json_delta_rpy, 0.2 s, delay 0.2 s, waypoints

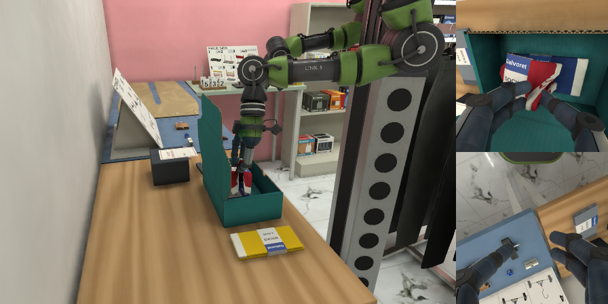R 259 -220 142, 33 26 -91, -9 97 24, 44, tips 0 -31 146, 12 30 147, -12 30 147. L 300 216 110, 20 -25 -95, -22 93 -29, 8, tips 0 14 146, 12 -10 146, -12 -12 146. Base. Camera 291 973 464, 5 -92 -39, -100 -5 0

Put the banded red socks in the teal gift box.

{"right": {"position": {"x": 1.0, "y": 0.5, "z": -0.1}, "rotation": {"roll": 0.0, "pitch": 0.2, "yaw": 0.0}, "thumb": {"thumb_x": 0.0, "thumb_y": -0.2, "thumb_z": 0.0}, "index": {"index_x": 0.0, "index_y": 0.3, "index_z": 0.2}, "middle": {"middle_x": 0.0, "middle_y": 0.3, "middle_z": 0.2}}, "left": {"position": {"x": -5.5, "y": 28.3, "z": -46.6}, "rotation": {"roll": -0.1, "pitch": 1.5, "yaw": 0.0}, "grip": 0.00, "thumb": {"thumb_x": 0.0, "thumb_y": -11.8, "thumb_z": -4.9}, "index": {"index_x": 0.0, "index_y": 10.2, "index_z": -4.3}, "middle": {"middle_x": 0.0, "middle_y": 6.8, "middle_z": -2.7}}, "base": {"forward": 0.0, "left": -0.6, "turn_left": 0.0}}
